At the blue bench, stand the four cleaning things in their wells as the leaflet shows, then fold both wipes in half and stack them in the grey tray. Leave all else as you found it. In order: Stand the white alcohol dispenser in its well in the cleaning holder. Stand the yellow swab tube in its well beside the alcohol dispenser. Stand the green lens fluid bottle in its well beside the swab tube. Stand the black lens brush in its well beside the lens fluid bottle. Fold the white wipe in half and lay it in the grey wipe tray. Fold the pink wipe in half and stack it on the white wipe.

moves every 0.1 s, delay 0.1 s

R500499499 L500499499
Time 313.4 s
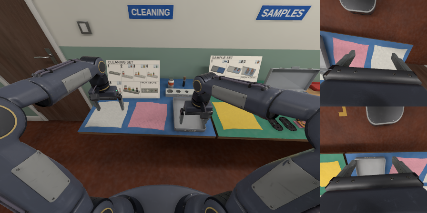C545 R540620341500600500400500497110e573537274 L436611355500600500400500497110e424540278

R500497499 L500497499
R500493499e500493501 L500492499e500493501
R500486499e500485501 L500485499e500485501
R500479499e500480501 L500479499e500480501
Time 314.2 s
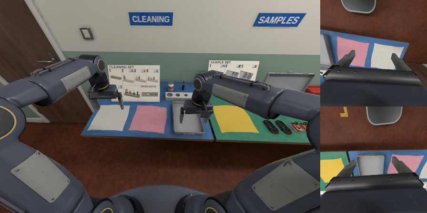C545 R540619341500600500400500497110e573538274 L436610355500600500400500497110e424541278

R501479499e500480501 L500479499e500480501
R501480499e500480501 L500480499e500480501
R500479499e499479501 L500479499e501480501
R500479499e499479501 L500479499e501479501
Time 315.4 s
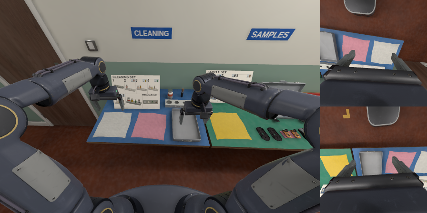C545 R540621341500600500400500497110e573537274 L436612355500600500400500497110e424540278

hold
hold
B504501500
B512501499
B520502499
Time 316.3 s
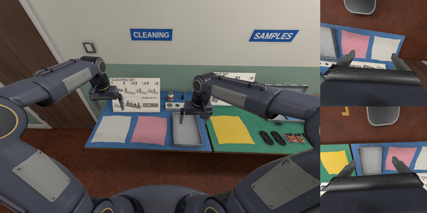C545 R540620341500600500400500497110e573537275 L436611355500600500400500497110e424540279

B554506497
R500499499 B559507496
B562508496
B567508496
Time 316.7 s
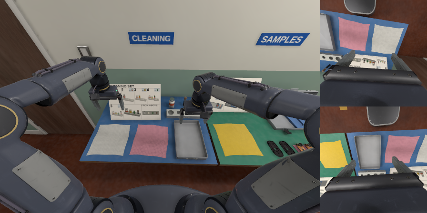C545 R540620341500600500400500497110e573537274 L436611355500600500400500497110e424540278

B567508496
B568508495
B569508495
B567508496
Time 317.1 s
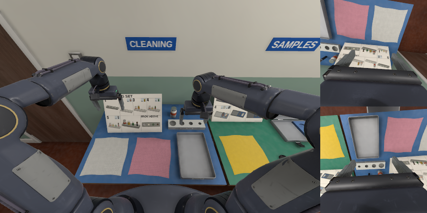C545 R540620341500600500400500497110e573537274 L436611355500600500400500497110e424540278

B565508496
B562508496
B557507496
B553506497
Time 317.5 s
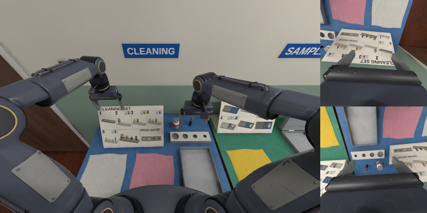C545 R540620341500600500400500497110e573537273 L437611354500600500400500497110e424540277

B548506497
B541505497
B532504498
B526503499
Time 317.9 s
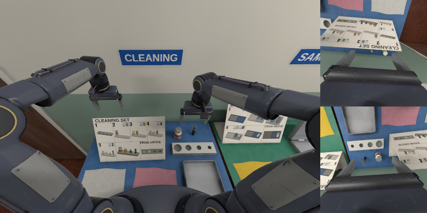C545 R540620341500600500400500497110e573537273 L437611354500600499400500497110e424540277

B518502499
B509501499
hold
hold
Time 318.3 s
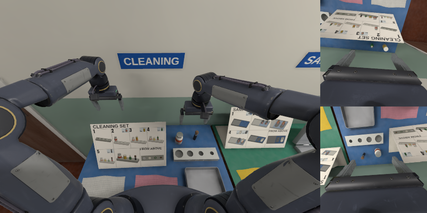C545 R540620340500600500400500497110e573537273 L437611354500600500400500497110e424540277

hold
hold
R514500504 L514503501500501500468
R529500507501500500500 L529505500501501500500
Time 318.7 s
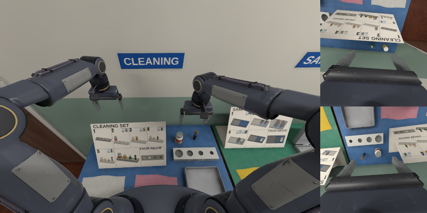C545 R540620341500600500400500497110e573537274 L437611355500600500400500497110e424540278

R542501510502500500500 L542508500502501500500
R550502513502500500500 L550510500502502500500
R554502514502500500500 L554512501502503500500
R552502514502500500500 L552511501502502500500
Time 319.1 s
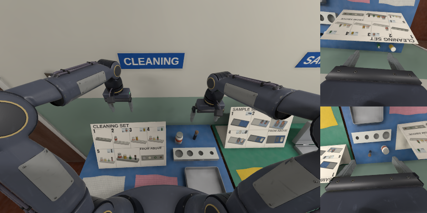C545 R557621346500600502400500497110e576538273 L454615355500600502400500499078e428540282

R552502514502500500500 L553511501503502499500
R553502514502500499500 L553511501503502499500
R552502514502500499500 L552511501502502500500
R551501514503500500500 L551511501502502500500
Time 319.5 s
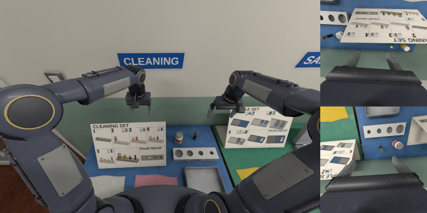C545 R580622353500600504400500497110e579540275 L477620356500600505400500503078e437541289

R552502514 L552512500502503499500
R549501513502500499500 L552511501502502499500
R541501510502500499500 L553511501502502499500
R528501507 L551512501502502499500
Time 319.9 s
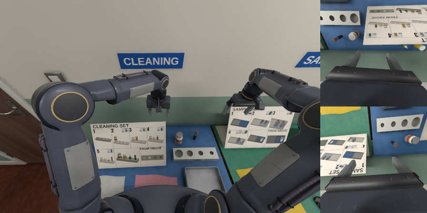C545 R603623360499600507400500497110e583544282 L500626357500600508400500506078e450545296

R513500503 L548515501503503500500
L545521501503503500500
L539531500502502499500
L530540500
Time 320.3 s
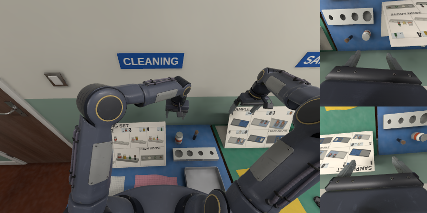C545 R611624362500600508400500497110e584546285 L523633358500599511400499510078e466551302

L519547500
L508550500
L501552499
L499550499
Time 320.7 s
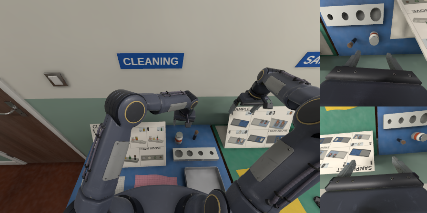C545 R611624362500600508400500497110e584546285 L532654359501599511401500510078e476561308

L499541499
L499528499e505514509
L499514498e501508506
hold
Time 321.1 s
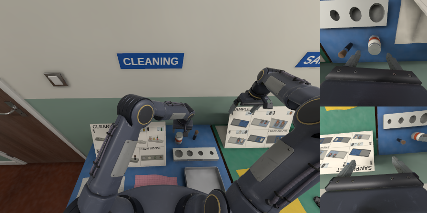C545 R611624362500600508400500497110e584546285 L532672359501599511401500510078e480569313

hold
hold
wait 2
R498498498 L498498499
R498497498
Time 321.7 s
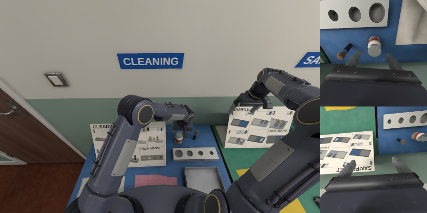C545 R611624362500600508400500497110e584546285 L532673359501599512401500510078e480569313

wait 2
L499499499
hold
L499505499
L499516498
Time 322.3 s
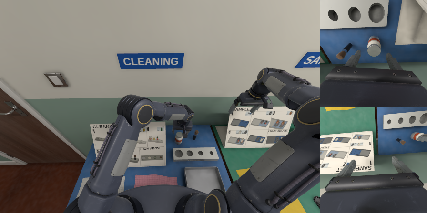C545 R610623361500600508400500497110e584546285 L532673359501599512401500510078e480569313

L500526498
L500532498
L500531498
L499525498
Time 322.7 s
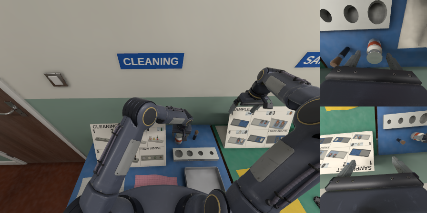C545 R610624361500600508400500497110e584546285 L532684358501599511401500510078e483575316

L499516499
L499506499
hold
L499499499
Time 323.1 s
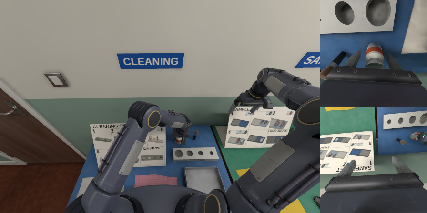C545 R610624361500600508400500497110e584546285 L532692358501599511401500510078e485579317

L499499499501500500460
L499499499501500500460
L499499499500500500460
L499499499500500500460
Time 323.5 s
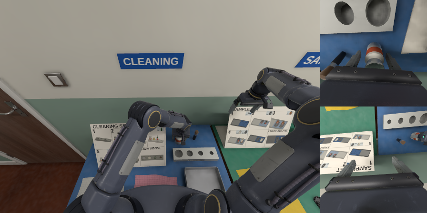C545 R610623361500600508400500497110e584546285 L532691358501599512401500510066e486579317

L499499499500500500460
L500499499500500500490
L500492499500500500490
L500479499500500499490
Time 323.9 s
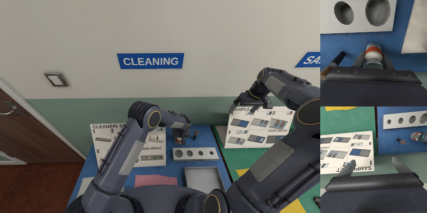C545 R610623361500600508400500497110e584546285 L532691358501599512401500510049e486579317

L498469490500499499500
L496466474500496500500
L495470461500494501500
L494476454500492501500
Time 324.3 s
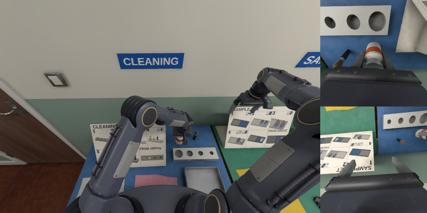C545 R610623361500600508400500497110e584546285 L532679351501599512400500506049e483569312

L495488459500493500500
L496502474500496500500
L497508487499498500500
Le500503503
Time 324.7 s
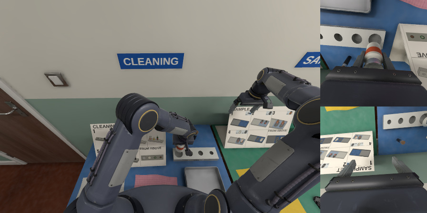C545 R610623362500600508400500497110e584546285 L530676337500599512400500498049e484559302

hold
hold
hold
L498504492
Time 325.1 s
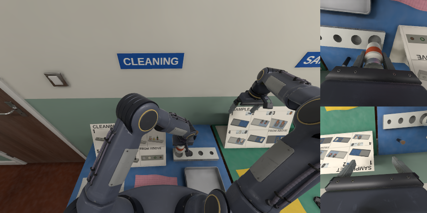C545 R610623362500600508400500497110e584546285 L530676336500599512400500498049e484560303

L497509487
L498513490
L499516496
L499517499
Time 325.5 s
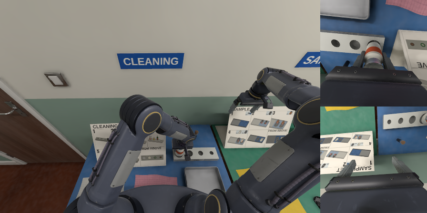C545 R610623362500600508400500497110e584546285 L529681333500599512400500498049e486561302

L499516500
L499515499
L499512499
L499506499
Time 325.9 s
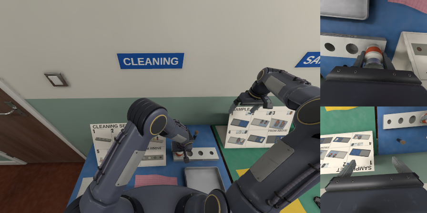C545 R610623362500600508400500497110e584546285 L529689333500599511400500498049e490565304

hold
hold
L499500499500500500513
hold
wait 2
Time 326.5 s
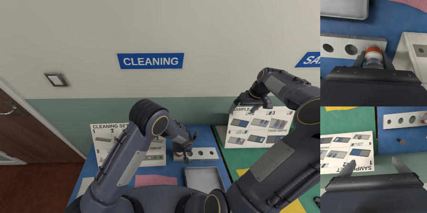C545 R610623362500600508400500497110e584546285 L529690333500599512400500498049e491566304

hold
hold
L500497499
L500486500
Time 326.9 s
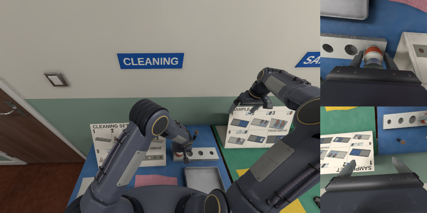C545 R610623362500600508400500497110e584546285 L529690333500599512400500498062e491567304

L500473505500501500500
L499469519499503500500
L498471535498505500504
L494477545496507500500
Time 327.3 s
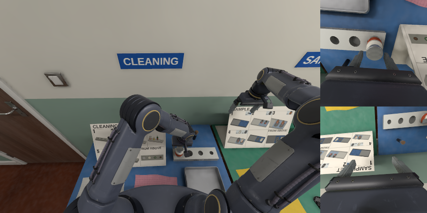C545 R610623362500600508400500497110e584546285 L529679339500599511400500501062e486562305

L490481547494508500500
L483485543493509501500e475521528
L476487540493509501500
L467487532495508501500
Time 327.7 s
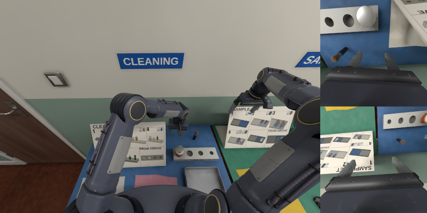C545 R610623362500600508400500497110e584546285 L524671359500600501401500514066e474568315

L461487524496507501500
L458489518496507501500
L457492516496508501500
L455496514498508500500
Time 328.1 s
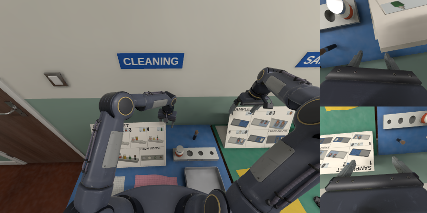C545 R610623361500600508400500497110e584546285 L507666370498600494403500525066e463571321

L454500511500507500500
L452500508502506500500
L454500504502505500500
L453500501501505500500
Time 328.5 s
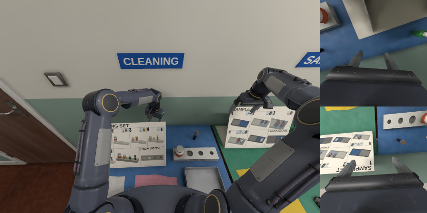C545 R611623361500600508400500497110e584546285 L487666374498600495406500535066e450570321

L452501500501506500500
L452500499501506499500
L453500498501505499500
L452500498500505500500
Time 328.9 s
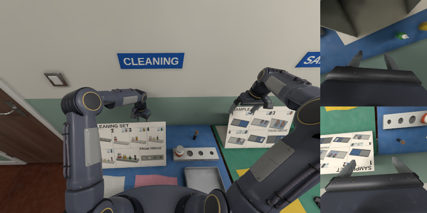C545 R611623361500600508400500497110e584546285 L466667374499600496410500543066e437566318

L453501498500505500500
L453501498500505500500e472502493
L453501498500505500500
L453502498500505501500
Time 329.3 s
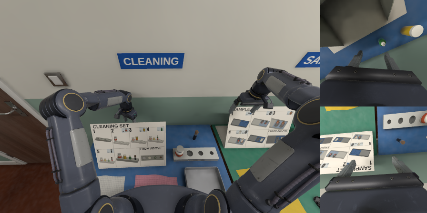C545 R611623361500600508400500497110e585546285 L445667374499600496414501550066e425566314

L453502498500505501500
L452503499500505500500
L454505499501504499500
L455509501503503499500
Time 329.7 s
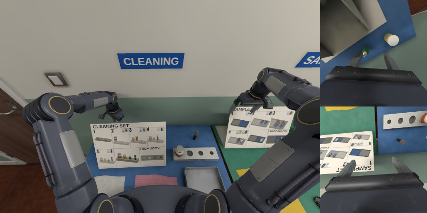C545 R611623361500600508400500497110e585546285 L424669374498600496418501557066e415567311

L458513502504502498500
L471517501504501497500
L484519500503500498500
L494512499
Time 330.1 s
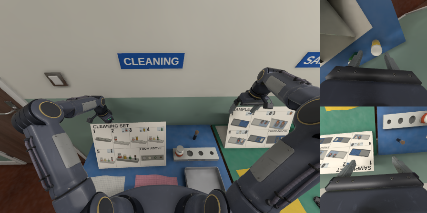C545 R611623361500600508400500497110e585546285 L409676374502600502419501559066e406572308

L499503499501500500500
hold
hold
hold
hold
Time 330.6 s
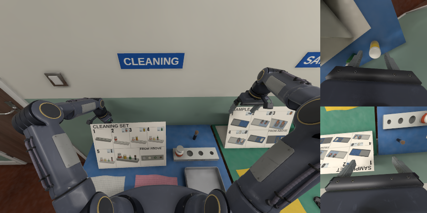C545 R611623361500600508400500497110e585546285 L408678374502600503419500559066e405573309

hold
L501500499
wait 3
L500508500
L500518501
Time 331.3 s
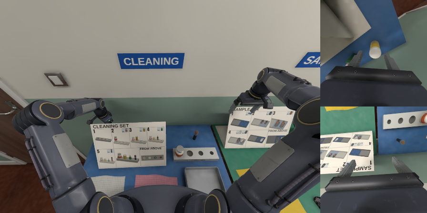C545 R611623361500600508400500497110e585546285 L409678374502600503419500559066e405573309

L499525501
L499526501
L500523499
L500517499
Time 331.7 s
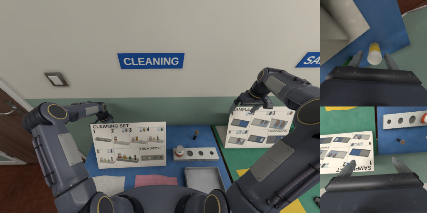C545 R611623361500600508400500497110e585546285 L408688375502600502419500559066e405579312

L500509499
hold
hold
L500499499500500500460
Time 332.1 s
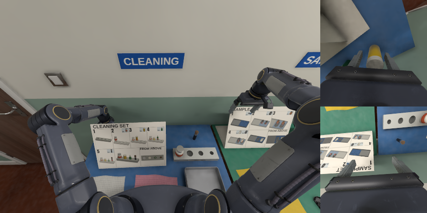C545 R611623361500600508400500497110e585546285 L408693375502600503419500559066e404582314

L500499499500500500460
L500499499500500500460
L500499499500500500460
L500499499500500500460
L500499499500500500490
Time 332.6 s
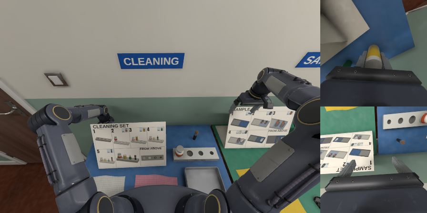C545 R611623361500600508400500497110e585546285 L408693375502600502419500559038e404582314

L500497499500500500490
L501485500500500500490
L504472500500501500500
L514465500500504500500
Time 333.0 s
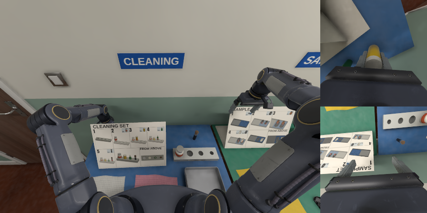C545 R611623361500600508400500497110e585546285 L409690375502600502419500559037e405581313

L526464500500507500500
L533465500500507500500e511482495
L536468500500505500500
L538472500
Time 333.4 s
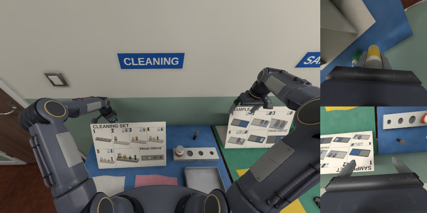C545 R611623361500600508400500497110e585546285 L418675376502600503424500565037e409571310

L541475500500499500500
L543481499500496500500
L546487499500496499500
L547492499500496499500
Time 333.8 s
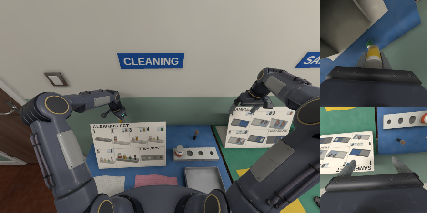C545 R611623361500600508400500497110e585546285 L436664376502600503424500565037e417565310

L546494498500496500500
L547494497500496500500
L546495496500496500500
L546495496500496500500
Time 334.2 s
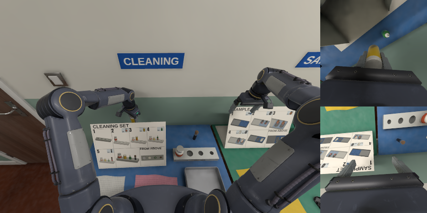C545 R611623361500600508400500497110e585546285 L457662376502600503420500560037e427563313

L548493496500495499500
L547493495500496499500
L546495494500497500500
L546496493500498500500
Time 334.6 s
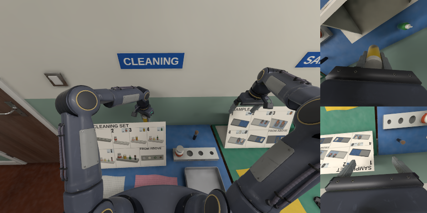C545 R611623361500600508400500497110e584546285 L478659374502600502416500555037e439562315

L546498491e525506506
L546500489
L544502486
L544503482
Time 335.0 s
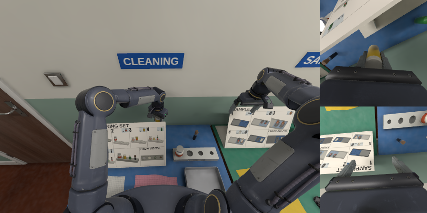C545 R611623361500600508400500497110e584546285 L498659371501600502415500553037e451564317

L541505479
L541507476501498499500
L541507472
L540507468500498500500
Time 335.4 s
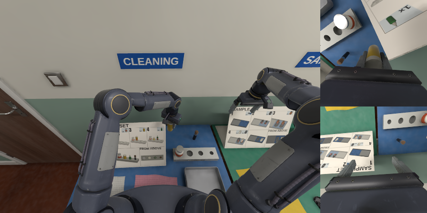C545 R610623361500600508400500497110e584546285 L518661362502600503414500552037e464565316

L539507465
L537508463500499499500
L535511461500498499500
L532517461
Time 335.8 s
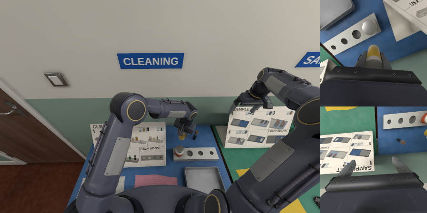C545 R610623361500600508400500497110e584546285 L536665348502600503413500550037e476566312

L527522465500499500500
L516523479
L506522491
L501513497
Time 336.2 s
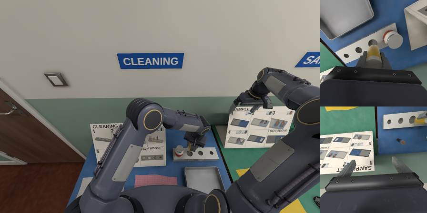C545 R610623362500600508400500497110e584546285 L547674334501600503412500548037e488569309

hold
L499499498
hold
hold
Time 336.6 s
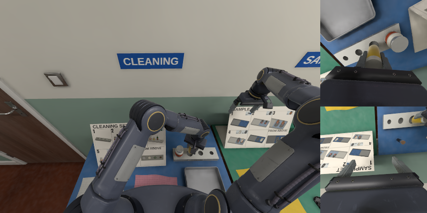C545 R610623362500600508400500497110e584546285 L548678333502600503412500548037e489571309

hold
Le498503503
L498499500
L498499500
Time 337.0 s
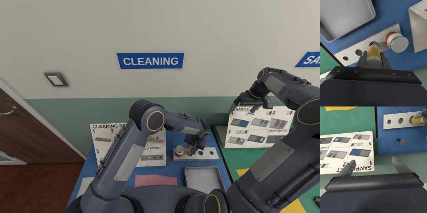C545 R610623362500600508400500497110e584546285 L548678333502600503412500548037e489571309

hold
hold
L498507498
L498514498
L498517498
